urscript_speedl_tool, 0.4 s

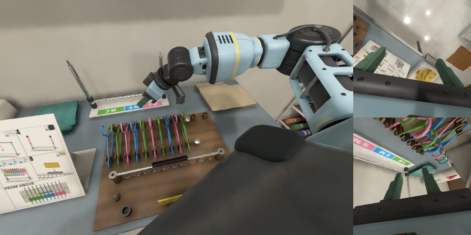R -127 330 403, -66 74 16, -24 1 -97, 43. L -467 76 -198, 0 100 0, -79 0 -61, 110. Base. Head -37 47. Camera 538, 0 73 68, 100 0 0

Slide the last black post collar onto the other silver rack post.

speedl(in_tool([0.000, 0.000, 0.000, 0.00, 0.00, 0.00]), a=5) # right
rq_move(156) # right
speedl(in_tool([0.000, 0.000, 0.000, 0.00, 0.00, 0.00]), a=5) # left
rq_move(0) # left
set_base([-0.012, -0.012, -0.004])
set_head([0.00, 0.00])
